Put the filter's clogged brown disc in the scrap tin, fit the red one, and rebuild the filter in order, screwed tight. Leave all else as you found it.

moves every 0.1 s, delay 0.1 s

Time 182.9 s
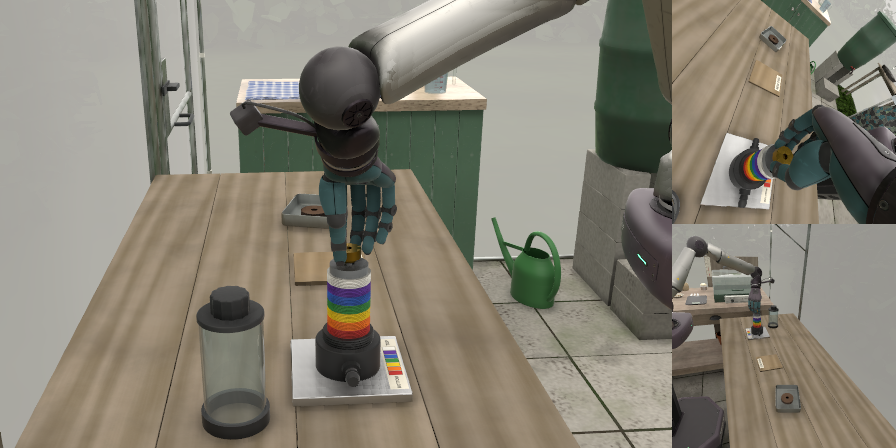C520 R506582453499600501540499592019t515528624i521560626m504564625r488556622l472558609e576499446

R503498502499536499500
hold
Rt502517496i499491497m500492497
Rt502519494i499490496
hold
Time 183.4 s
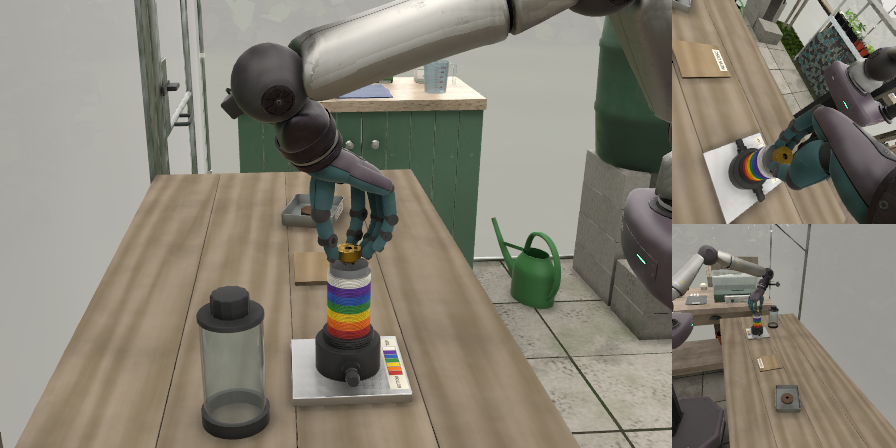C520 R506582454500600501574499567019t515528625i521560626m504564625r488556622l472558609e570503448

R501499501499498500500t501509498i500495499m501496499
R501499501499496500500t500499500i500500501m501500500
R501499501500481500500t500497500i500502500m500502500r500503500l500503500
R501499500500459500500t500496500i500504500m500504500r500505500l500505500
R501499499500439500500t500491500i500514499m500511500r500513500l500513500
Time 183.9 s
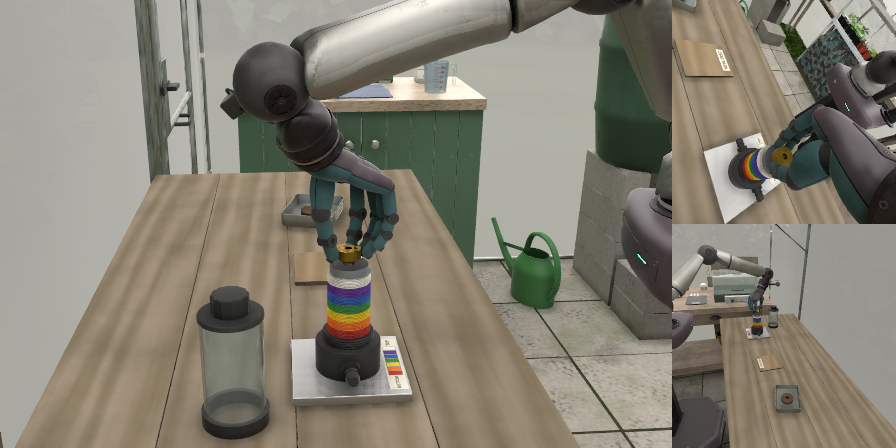C520 R506582454500600500566500575023t516525625i521562626m504566626r488558622l472559609e573501447

R502498499500429500500t499491499i500512499e545459506
R502498500500425501500t499496499i500507499m500504499r500511500l500511500
R502499500500425501500t500501500m500499500r500507500l500507500
R502499500500425500500m500498500
R502500499500425500500
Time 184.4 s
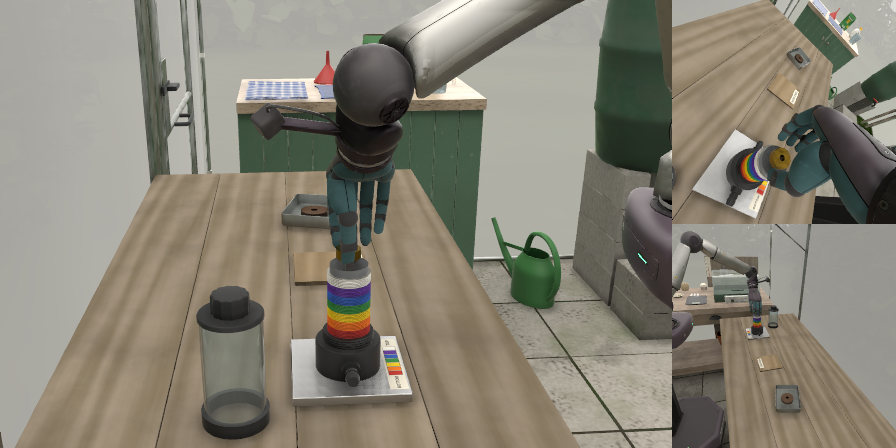C520 R506581453500600500469500595040t515519624i521574625m504574625r488573622l472575609e592483453

R502499499500426500500t500501500i500499500
R503500499500428501500t500501500
R504499499500435501500
R503499500499447501500
R502498500499457501500
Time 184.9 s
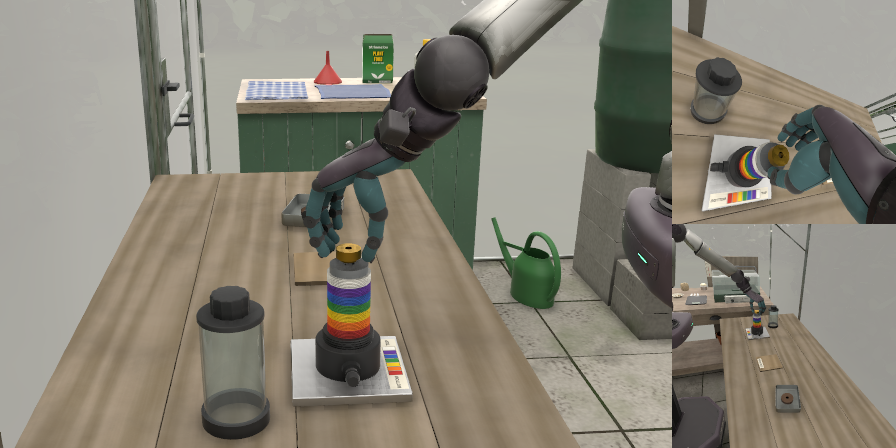C520 R507582453501600501402501522038t515520624i521573625m504573625r488574622l472576609e600474472

R501498501499464501500
R501498501500466501500e489501546
R501499502499466501500e487504549
R502499501499466500500
R501499501499466500500e482511555
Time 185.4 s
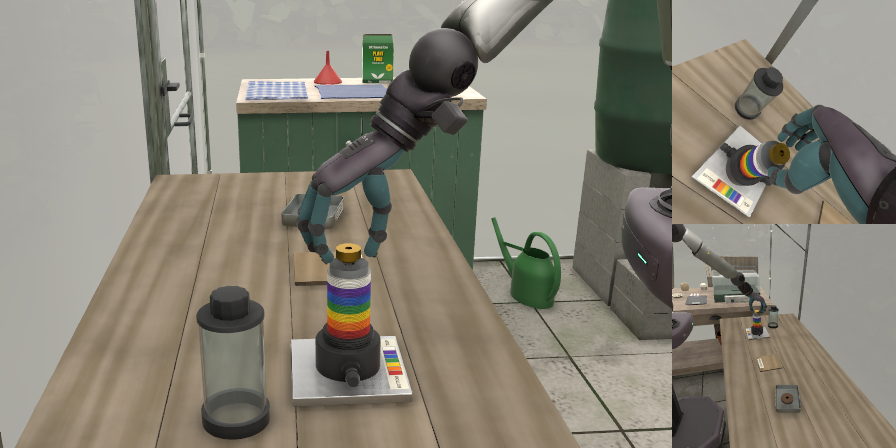C520 R507582452501600501407501464037t515520624i521573625m504573625r488574622l472576609e595475491

R501498501499466500500
R501498501499458500500
R502498501499447500500
R501498501499436500500
R501497502499429501500
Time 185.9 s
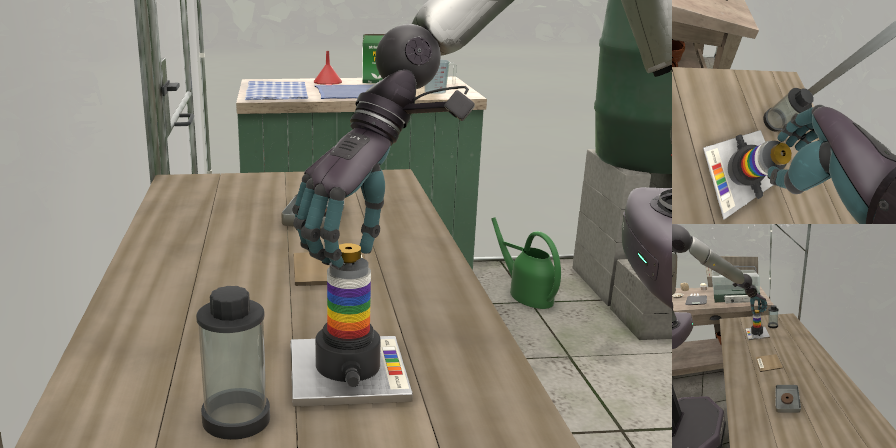C520 R507582452501600501442501419037t515520624i521573625m504573625r488574622l472576609e583487519

R501499502499426500500
R501500502499425500500
R501501501500425499500
R502502501501425499500
R502502500501425499500t500505500i500495500m500495500r500495500l500495500
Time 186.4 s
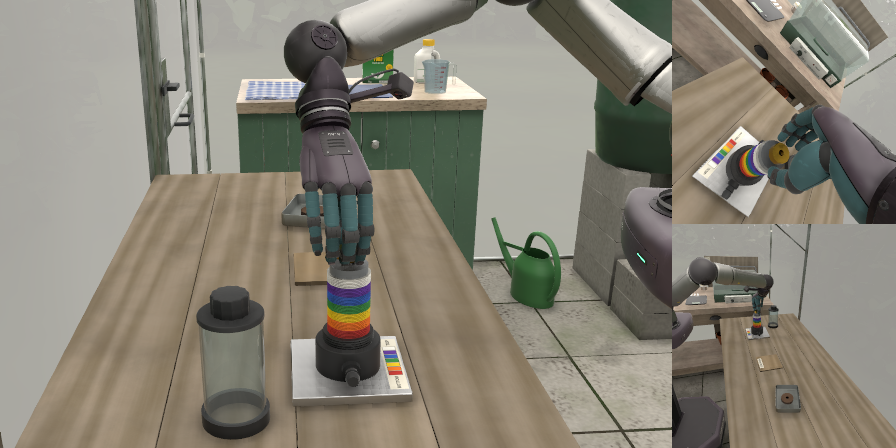C520 R507581453499600499544500410037t515520624i521573625m504573625r488574622l472576609e561512524

R502502500501425500500
R502501499501437499500t500505500i500495500m500495500r500494500l501495500
R502500499502458499500t500504500i500495500m500495500r500494500l501495500
R502500500502478499500t500504500i500495500m500495500r500494500l500495500
R501500501502491500500t500499500i500495500m500495500r500494500l500495500
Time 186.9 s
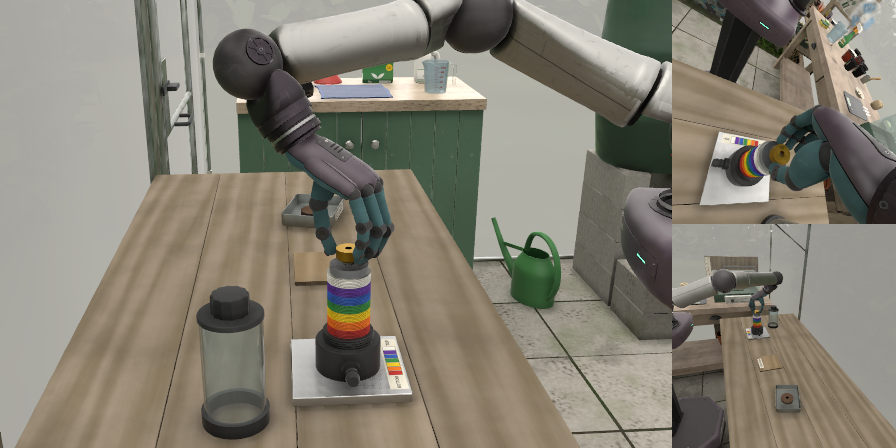C520 R507581452500600499598500478025t516526625i521567626m504566626r488566622l473568609e550521507

Rt499501500i500499500m500499500r500494500l500494500
R501500501501501500500t500506499i500497499m500499499
R501500501501515501500t500511497i499495498m500498498
R502500501500539501500t501513496i499493498m500496498
R502500501500560501500
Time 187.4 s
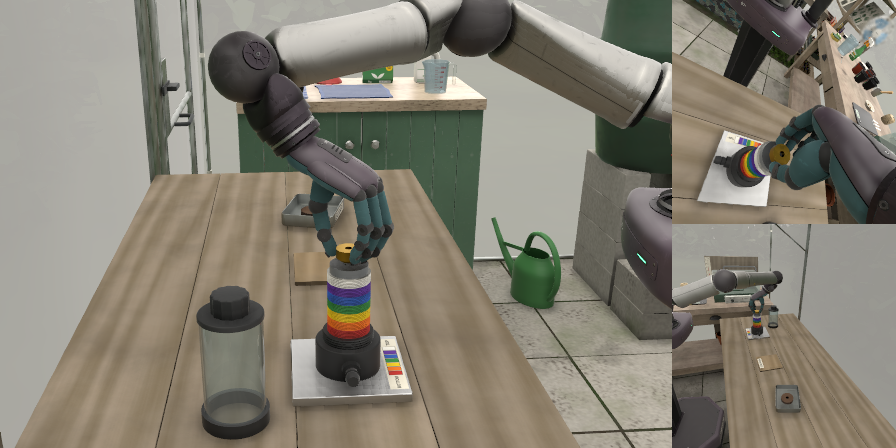C520 R507582452500600500597500474022t515528624i521565625m504565625r488559622l472562609e551520509

R502499500499571500500t501511497
R502499500499575500500
R502499500499576500500
R501499500499576500500
R501499500499576500500
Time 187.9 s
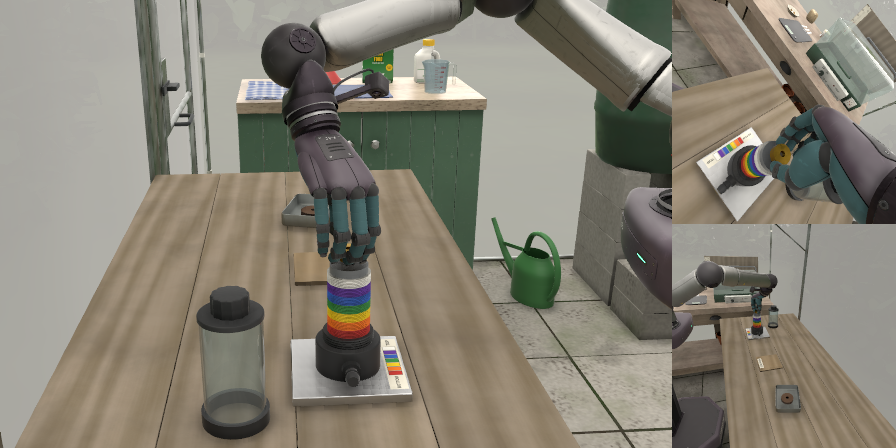C520 R507582452500600501527501404022t515528624i521565625m504565625r488559622l472562609e569504526

R501500500500575500500
R501500499500574501500
R501500500500567501500
R501500501500555502500
R501499501500543501500e528472436
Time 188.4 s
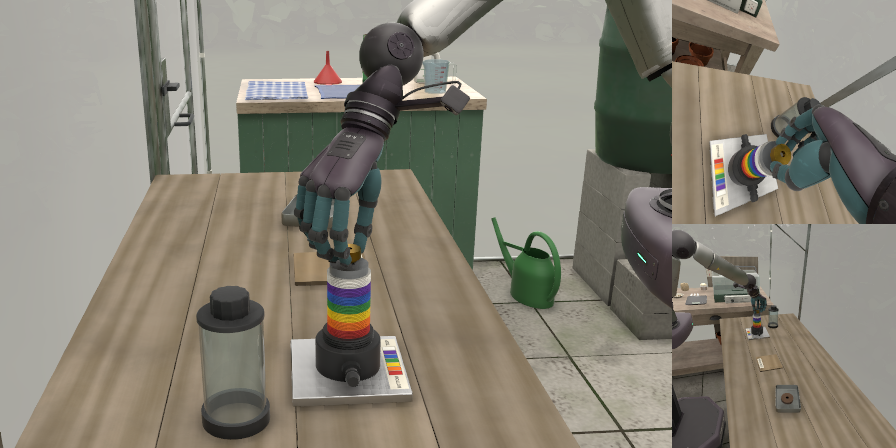C520 R507582452501600501429501430021t515528624i521565625m504565625r488559622l472562609e590479506

R501499501500536501500
R501500501500534500500e519488445
R501499501500533500500e517492447
R501499501501532500500
R501499501501532500500e513499452
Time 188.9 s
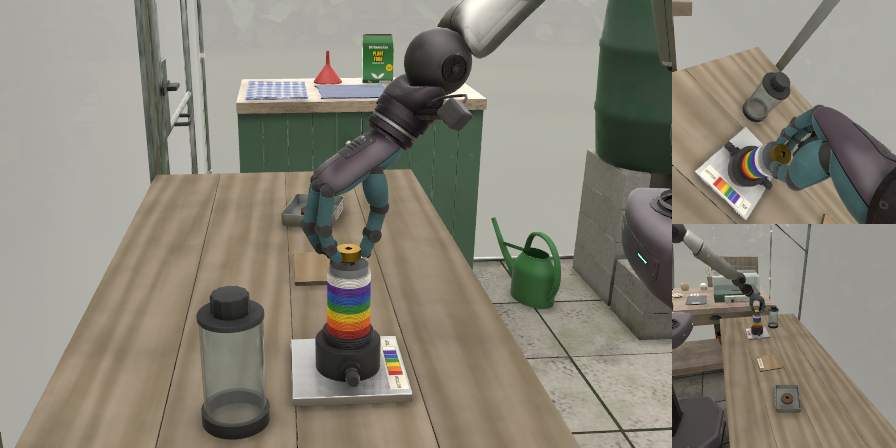C520 R507582452501600499403501477022t515528624i521565625m504565625r488559622l472562609e598474483

R501499501501532501500
R501499502501536501500
R501499502501546500500
R500499502500556500500
R500499502500566501500
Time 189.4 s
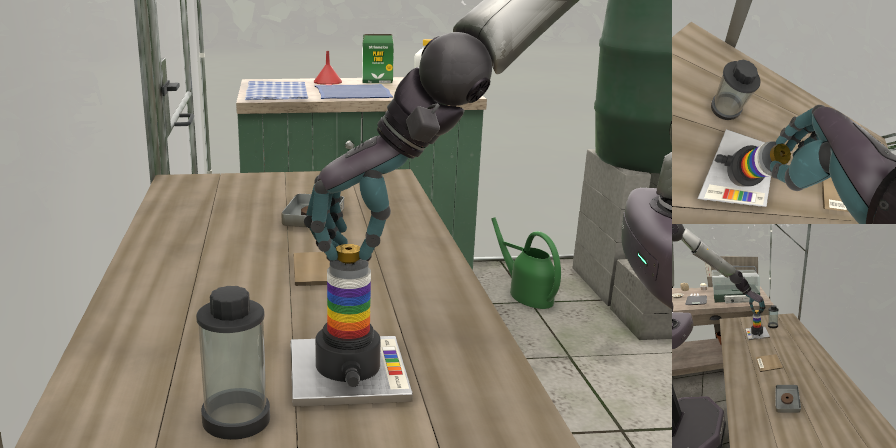C520 R507582452501600500405501531022t516528624i521565625m504565625r488559622l472562609e601476464

R501499502501571501500e477526454
R501499502501574500500
R501499502500575500500
R501500502500576500500
R502500502500576500500
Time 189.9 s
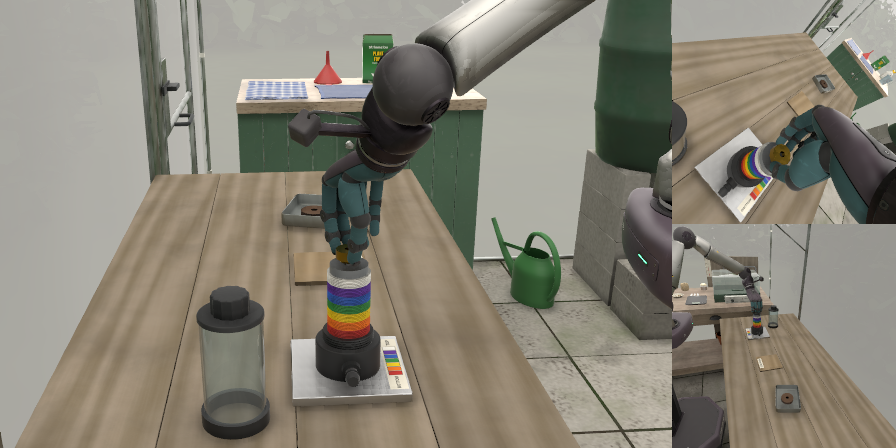C520 R507582452499600500480500598022t515528624i521564625m504565625r488559622l472562609e588489446

R502500502499576499500
R502500502499572499500
R502499501499553499500
hold
hold
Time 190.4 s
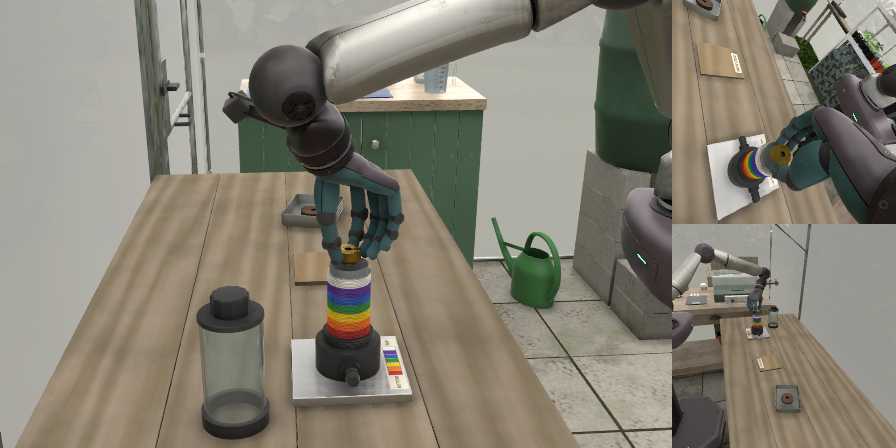C520 R507582453500600501571499570022t515528624i521564625m504565625r488559622l472562609e572503445

hold
hold
R501499501499498500500t500509498i500495498m500497499
R501499501499493500500t500503500i500498500m500499500
R501499501499473500500t500499500i500501500m500501500r500501500l500501500
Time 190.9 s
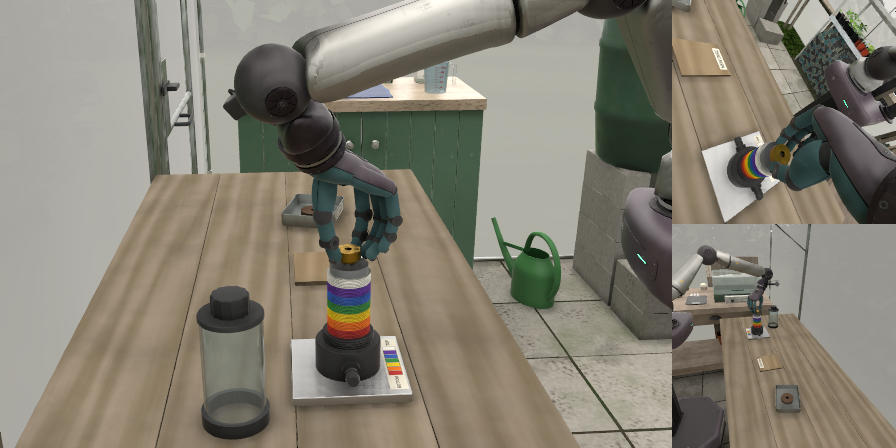C520 R507582453500600500573500568022t515527624i521565625m504565625r488559622l472562609e572503445

R501499501499450500500t500497500i500503500m500503500r500503500l500503500
R502499500500433500500t500495500i500505500m500505500r500506500l500506500
R502499500500427500500t499493500i500508500m500507500r500514500l500511500
R501499500501425500500t499496500i500506500r500511500l500511500
R500499500500425500500i500503500r500508500e542459530
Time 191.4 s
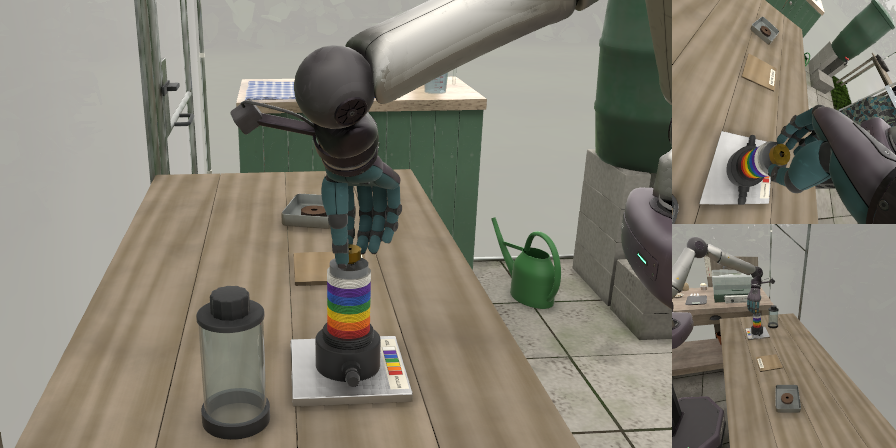C520 R507582452500600499504501600035t515521624i521572626m504571625r488569622l472571610e588490446

R501499500500425501500
R502499500500425501500
R503499499500427501500
R503500499500430500500
R503499500500440501500
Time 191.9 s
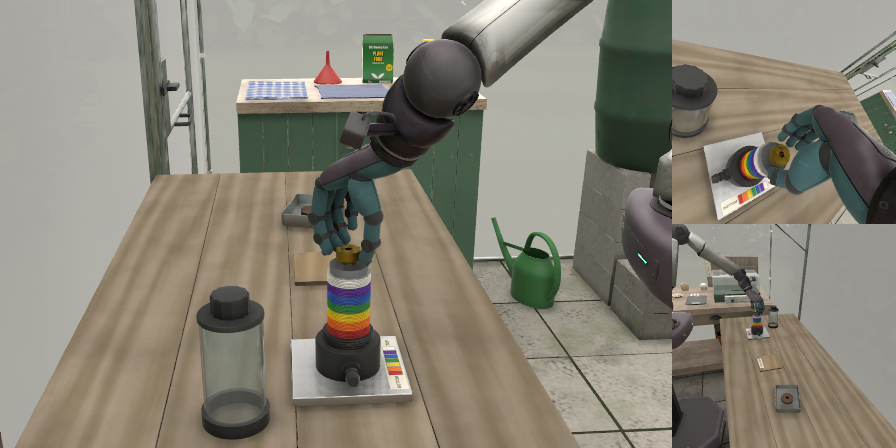C520 R507582452501600500413501550038t515520624i521573626m504573625r488574622l472576609e600476464

R502499501499452501500
R501498501499461501500
R501498501499465501500e490498543
R501498501499467501500
R501498502499467501500e486504548
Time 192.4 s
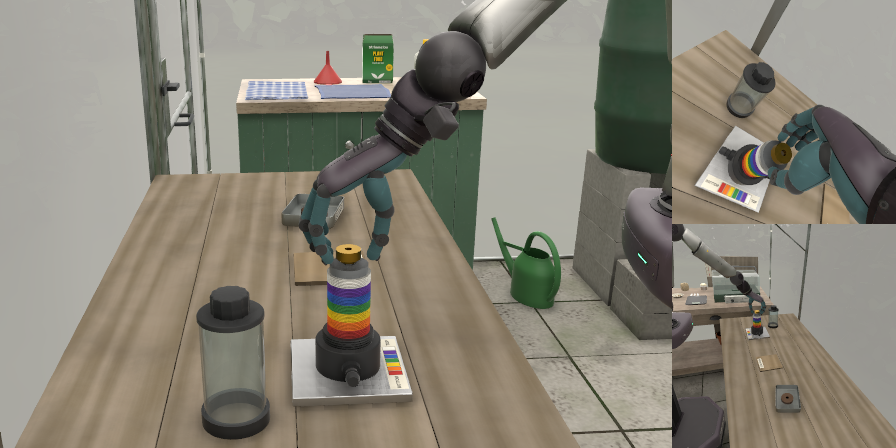C520 R508582452501600501401501484038t515520624i521573626m504573625r488574622l472576609e598474482

R501498502500467500500
R500498501499467500500e482511550
R501498501499466500500
R501499501499457500500
R502499501499444500500
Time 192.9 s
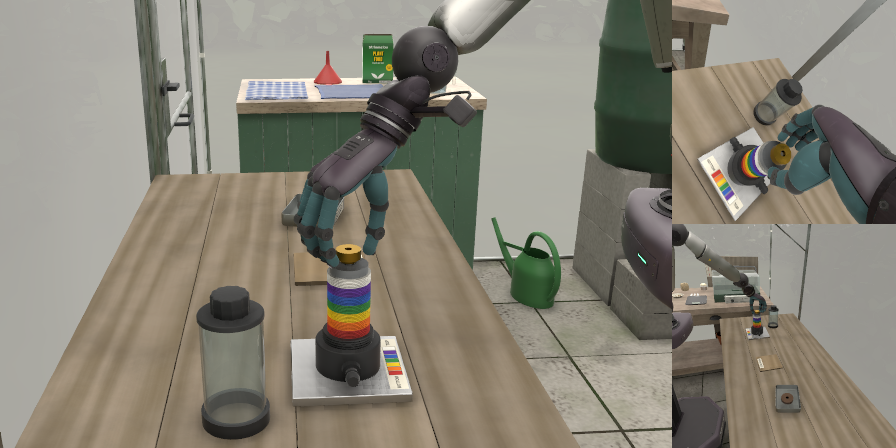C520 R508582452501600501420501440038t515520624i521573626m504573625r488574622l472576609e590479504

R501498502499434501500e456550567
R500498503498428501500
R500499503499426500500
R501500502500425500500
R501501502501425500500
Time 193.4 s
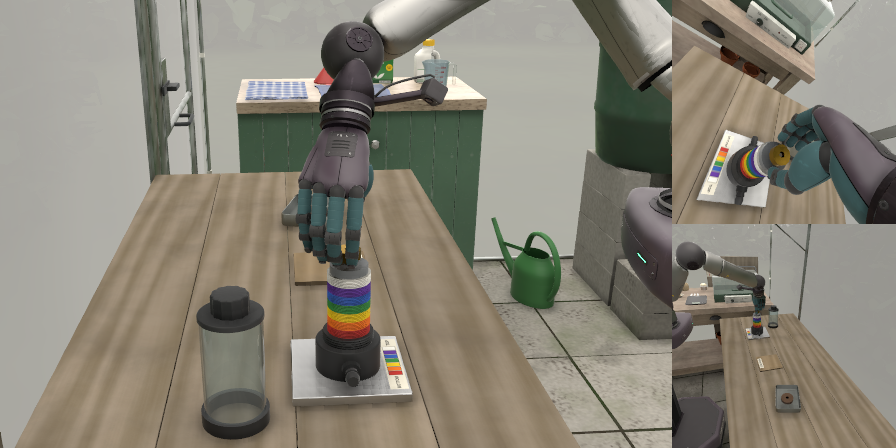C520 R507581452499600500506500400038t515520624i521573626m504573625r488574622l472576609e570501524

R501501501501425499500t500503500i500497500m500498500r500497500l500498500
R501502501501425499500t500505500i500495500m500495500r500494500l500496500
R501502501502426499500t500505500i500494500l500496500
R502501500502441499500t500505500i500494500m500495500r500494500l500495500
R502500500502462499500t500504500i500494500m500495500r500494500l500495500
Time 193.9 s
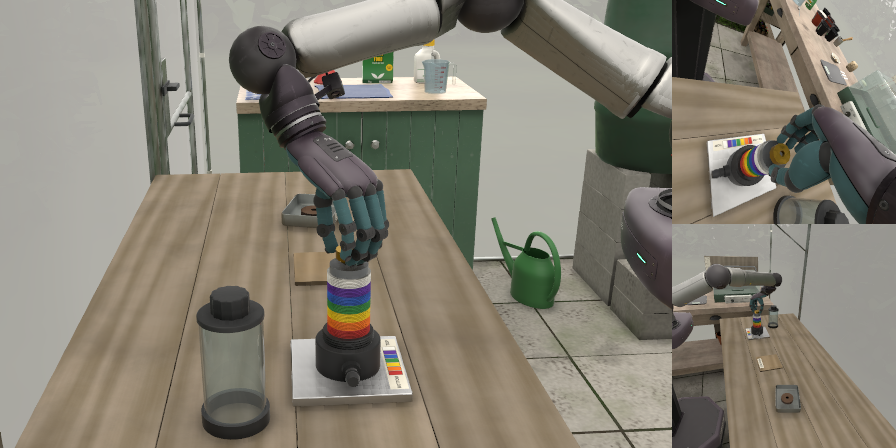C520 R507582453499600498594500467027t515525624i521567626m504568625r488568622l472571609e552517508

R502500501502482500500t500504500i500499500m500495500r500494500l500495500
R501500502501493500500t500499500m500495500r500494500l500494500
R501500501t500503499i500496499m501500500r500495500l500493500
R501500501501502500500t500508498i500493498m501499499
R501500501501520500500
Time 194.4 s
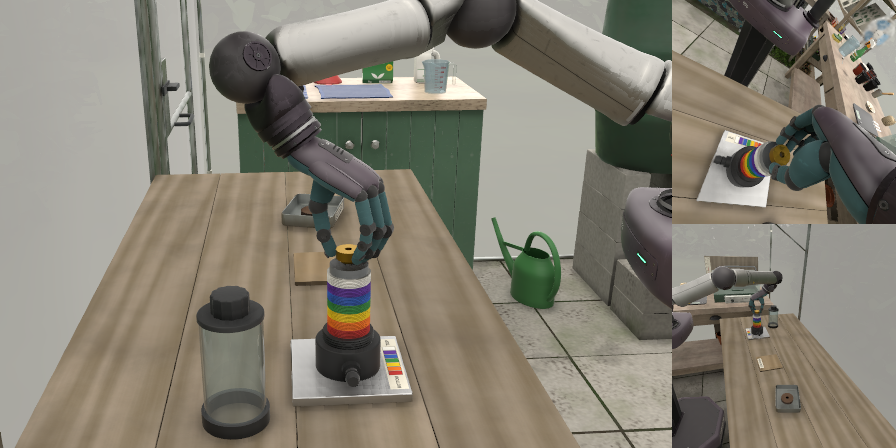C520 R507582452500600499599500483024t515526624i521566626m504565626r488560622l472562610e550518504

R501500501500543500500t500508498m500498499
R502500501500563501500
R502499501500572500500t502509498i499494499m500497499
R502499500500576500500t502510498i499493499m500496499
R501499500499576500500t503511497i499492498
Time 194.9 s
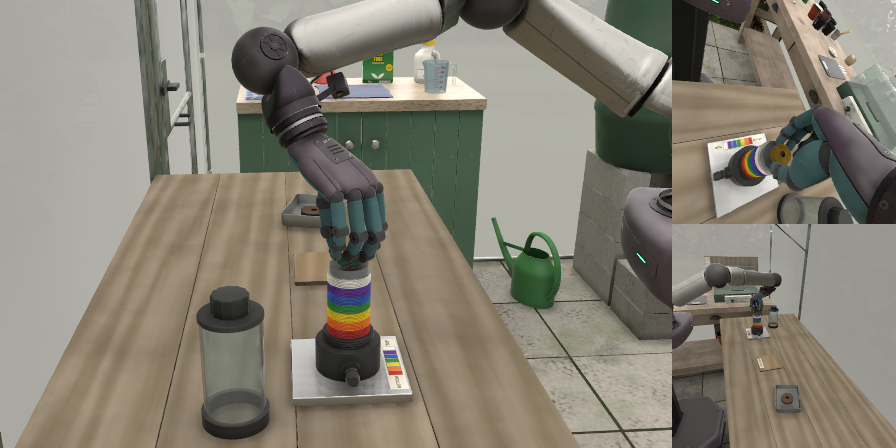C520 R507582452500600501563501422022t514528624i522565626m504565625r488559622l472561609e561508519

R501500500499576501500
R501500500499576501500
R501500500499575501500
R501501500500574500500
R501500501500565501500
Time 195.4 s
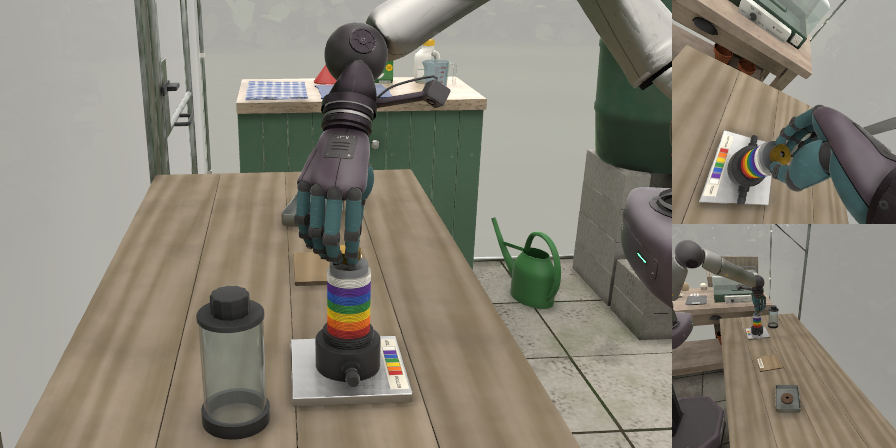C520 R507582452501600501458501409022t515528624i522565626m504564625r488559622l472561609e584485515

R501500501500552501500
R501500501500541501500e526478442
R501500501500535501500
R502500501500532501500e519490448
R502499501500532501500e518493448
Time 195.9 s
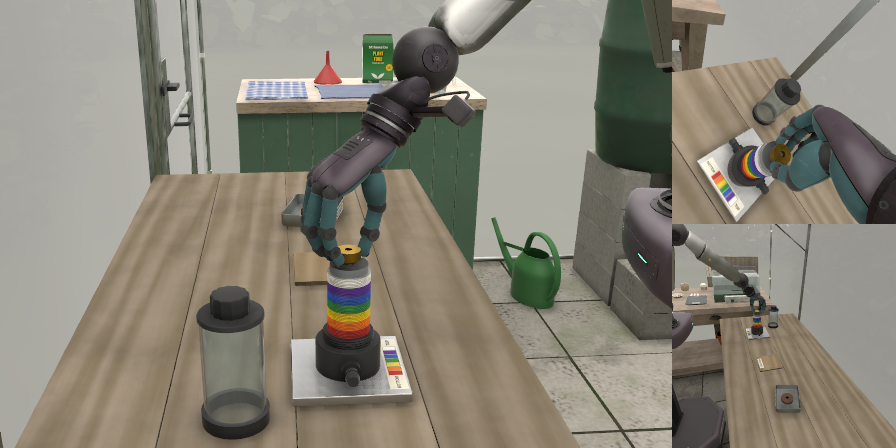C520 R507582452501600500409501459022t515528624i522565625m504564625r488559622l472561609e596474489

R502500501501532500500e515496451
R502500501501532500500
R501499501501532500500e510502460
R501500501501536500500
R501500501501547500500
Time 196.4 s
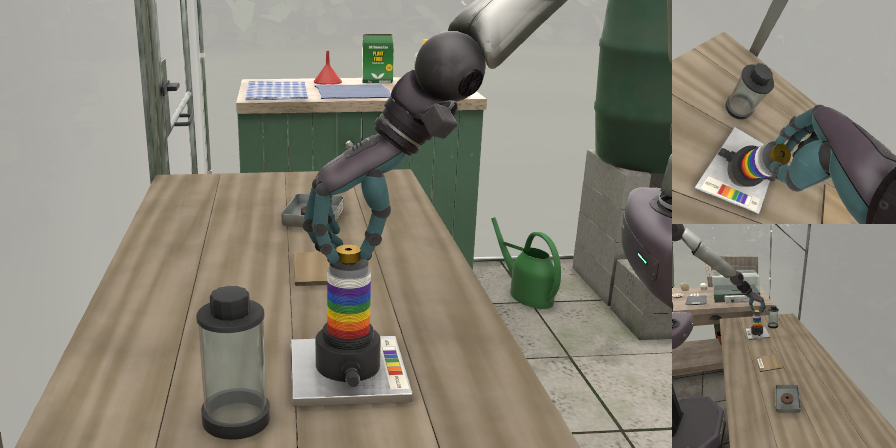C520 R507582452501600499400501505022t515528624i522565626m504565625r488559622l472561609e601474471

R501500502501558500500
R501499502501568501500
R501499502501573501500
R501499502501575500500
R501499501501575499500
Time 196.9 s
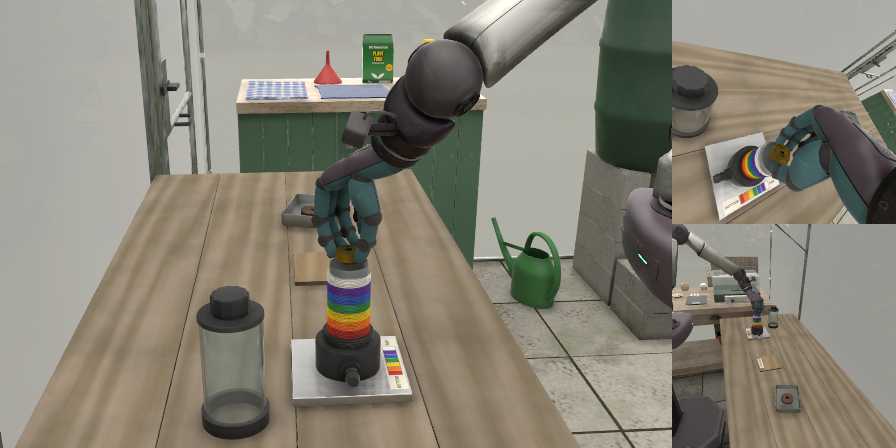C520 R507582452500600499442501582022t515527624i522565625m504564625r488559622l472561609e596483450

R502500501500575499500
R502500501500575499500t503512497
R502500501500575499500
R502500501500571499500
R502499501500551499500
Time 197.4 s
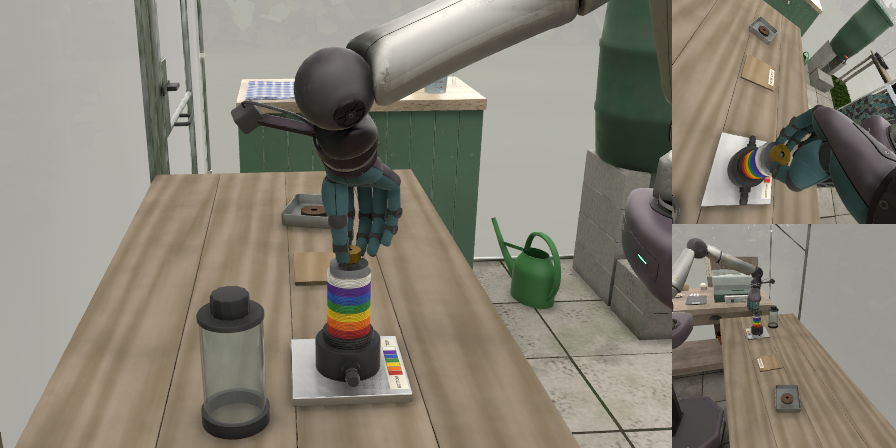C520 R507582452499600500548500588022t515527624i522565625m504564625r488559622l472561609e576501442

R501499501499527499500
hold
hold
hold
hold
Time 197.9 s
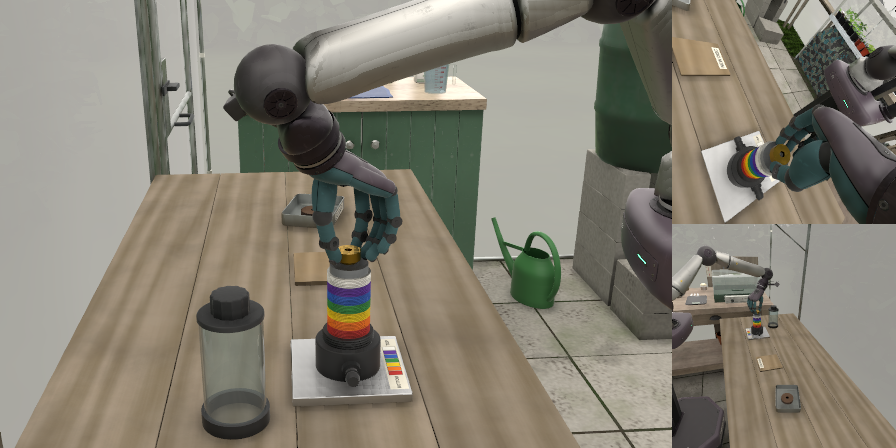C520 R507582453500600500574500567022t516527624i522565625m504564625r488559622l472561609e572505444

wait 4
R501499501500498500500t501505499i499496499m500498499
R501499501500493500500t500499500i500499500m500499500
R501499501500472501500t500498500i500502500m500502500r500502500l500502500
R501499501500450501500t500496500i500504500m500504500r500505500l500505500
R501499500500433500500t500493500i500508500m500509500r500513500l500512500
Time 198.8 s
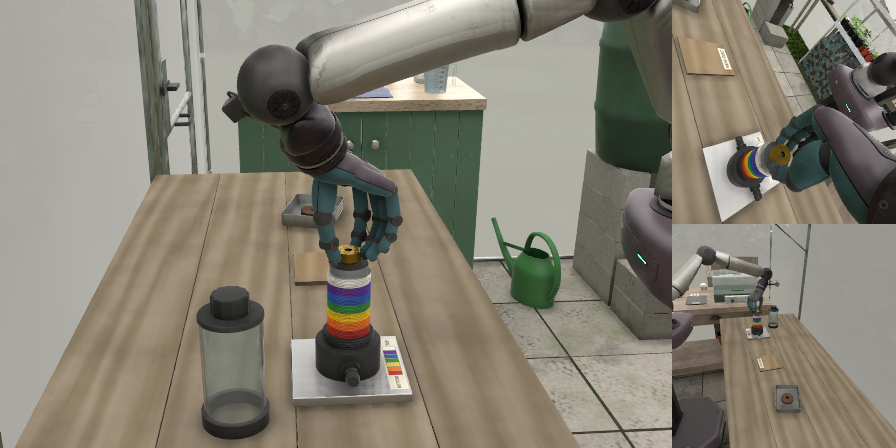C520 R507582453500600500554501584026t515525624i522567626m503567625r488561622l472563609e577501442

R501498500500427500500t500495500r500513500l499513500
R501499500500426500500m500504500l500510500
R501499500500425500500
R502499499501425500500
R503499499500425501500i499500500
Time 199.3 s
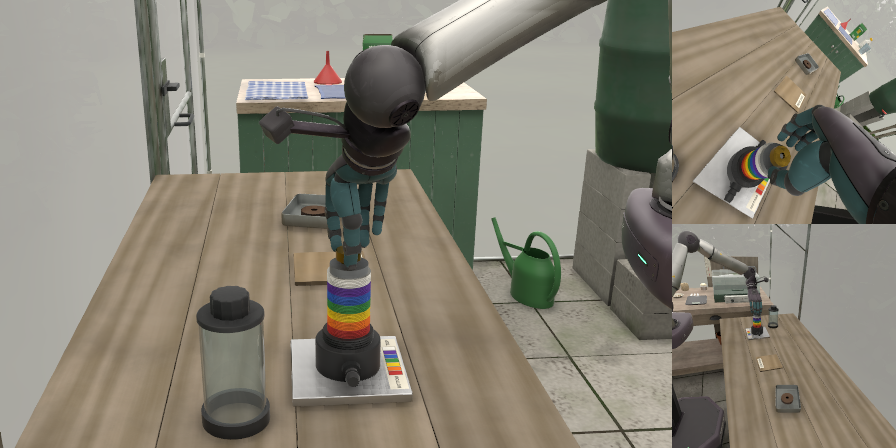C520 R506582453501600499451501587038t515520624i522574626m503573626r488574622l472576610e595484449

R503500499500427501500m501500500
R503500500499430501500
R503499500500441501500
R502498500500453501500
R502498500500462501500
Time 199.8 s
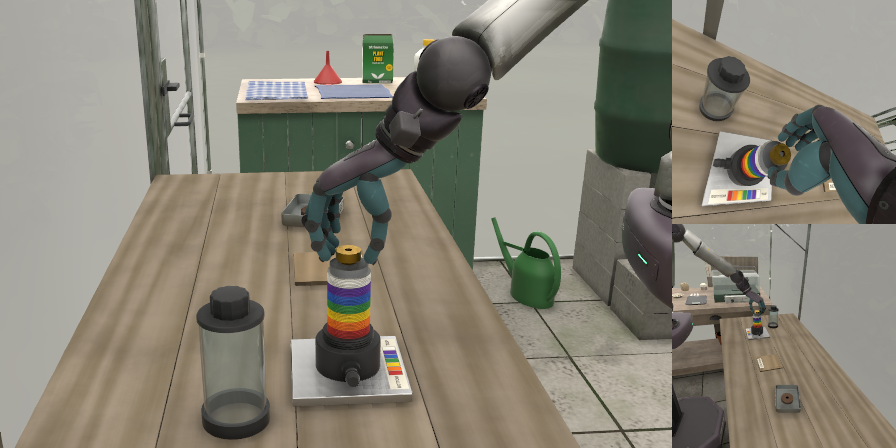C520 R507582452501600500401501516038t515520624i521574626m504573626r488574622l472576610e601474470

R501499501499466501500e489497544
R501499502499468500500
R501499502499468500500e485503549
R501498502500468500500
R501498501499468501500e483509550
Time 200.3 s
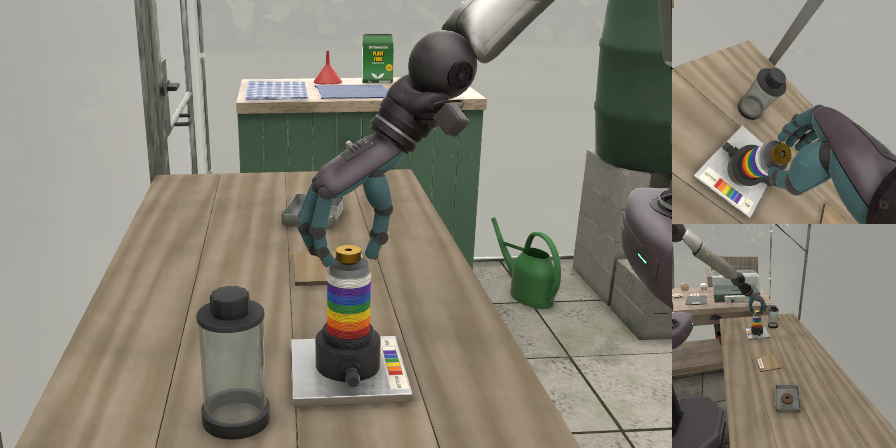C520 R507582452501600501406501467038t515520624i521574626m504573626r488574622l472576610e595474489

R501498501499467501500
R502499501499459500500e476521557
R502499501499447500500
R501498501499436500500
R500498502499429500500
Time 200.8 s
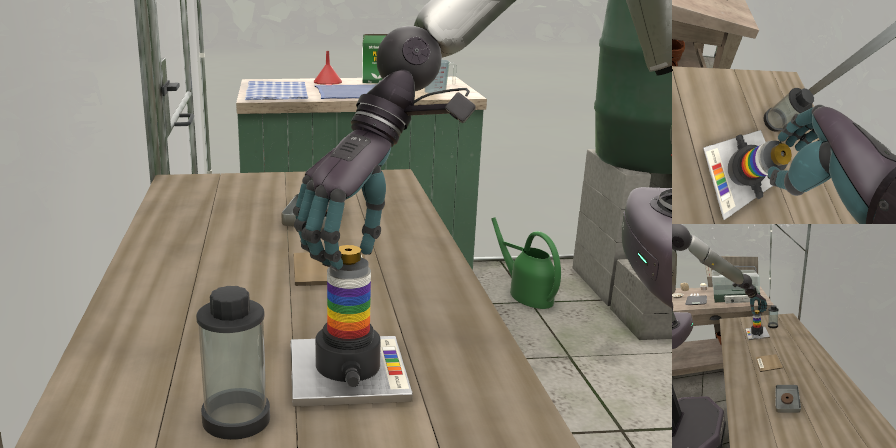C520 R508582452501600501442501419038t515520624i521574626m504573626r488574622l472576610e584485514

R500499503499426500500
R501500503500425500500
R501501502500425500500
R502501502501425499500
R501502501501425499500t500504501i500494500m500495500r500494500l500496500
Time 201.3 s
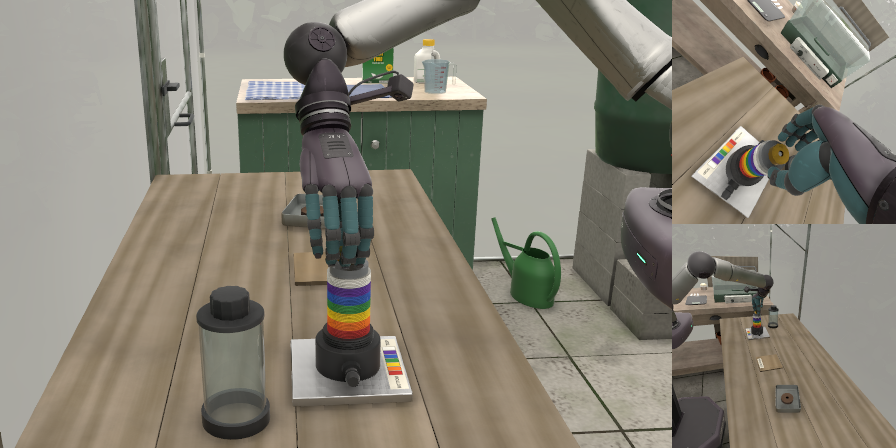C520 R507581452498600499545500410038t515520624i521574626m504573626r488574622l472576610e562508520

R501502501502426499500
R501501500502437499500t500504501i500494500m500494500r500494500l501496500
R502500500502458499500t500505500i500494500m500494500r500494500l501495500
R502500501502478500500t500506500i500493500m500494500r500494500l500495500
Rt500506500i500499500m500494500r500494500l500495500
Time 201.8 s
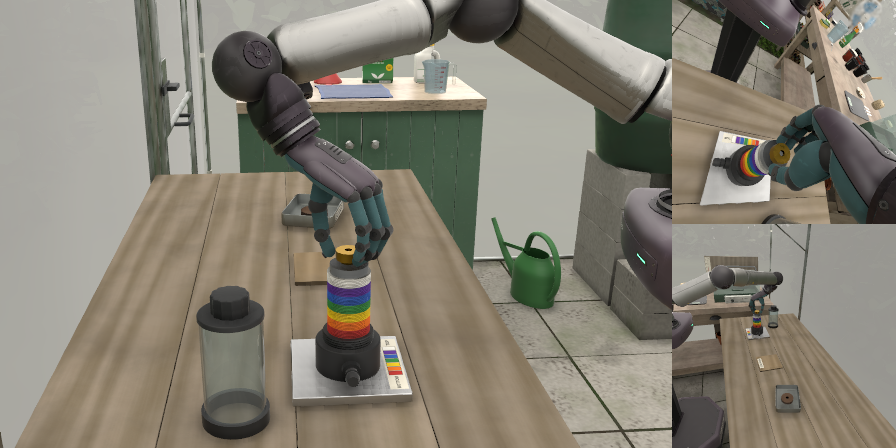C520 R507582452500600499598500478025t515526625i521566626m504565626r488565622l473570610e551517504

Rt500502499i500496499m500499499r500494500l500492500
R501500501501501500500t500507498i500494498m500499499l500492500
R501500501501515500500t500511496i500491497m500497498
R501500501500538500500t501513496i500490497
R501499501500560500500t501512497m500496499
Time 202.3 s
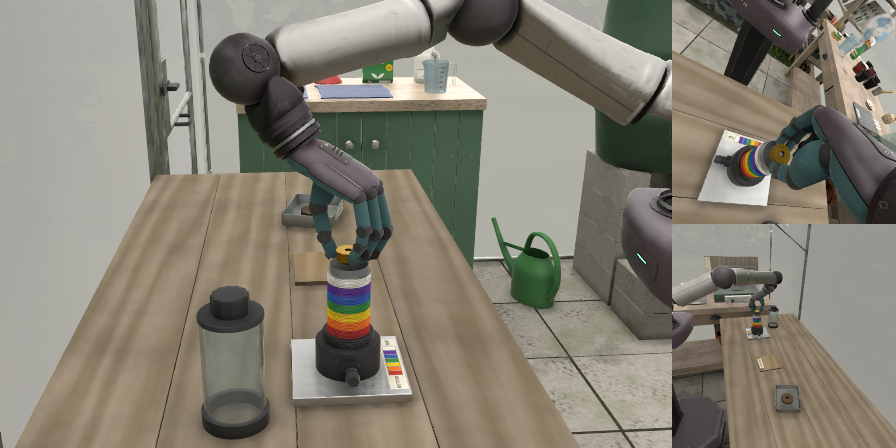C520 R507582452500600500597500474022t515528624i521565626m504564625r488558622l472560610e552516507

R502499501500571500500
R502499501500575500500
R502499500499576500500t503512497
R501499500499577500500
R501499500499577500500
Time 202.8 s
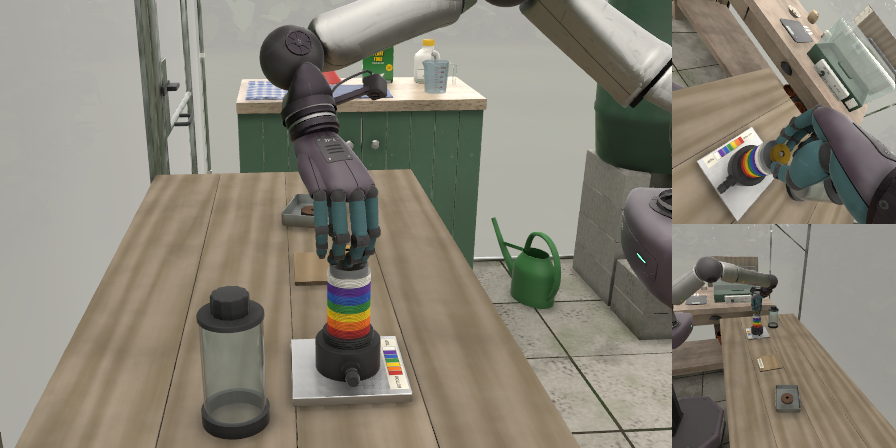C520 R507582452500600501528501404021t514528624i521565626m504564625r488558622l472560610e570500522

R501500500500576500500
R502500500500574501500
R501500500500567501500
R501500501500554501500
R501499501500542501500
